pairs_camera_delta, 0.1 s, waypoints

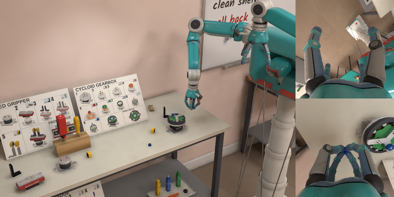R 270 53 2171, 1 89 45, -93 -16 33, 11, tips 0 -11 122, 13 0 122, 0 13 122, -12 0 121. L 460 -171 1522, 1 89 45, -53 -38 76, 126, tips 0 73 123, 73 0 123, 0 -73 123, -73 0 123. Base. Camera 1151, -1 -89 -45

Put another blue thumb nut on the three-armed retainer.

R: position x=-14 y=+0 z=-6 rotation rx=-0.2 ry=-12.0 rz=-6.2 grip=-11 thumb thumb_x=+0 thumb_y=+17 thumb_z=-11 index index_x=-24 index_y=+0 index_z=-16 middle middle_x=+2 middle_y=-26 middle_z=-17 ring ring_x=+21 ring_y=+0 ring_z=-13 | L: position x=+0 y=+0 z=+0 rotation rx=+0.0 ry=-0.1 rz=+0.0 | base forward=-1 left=+0 turn_left=+0.0
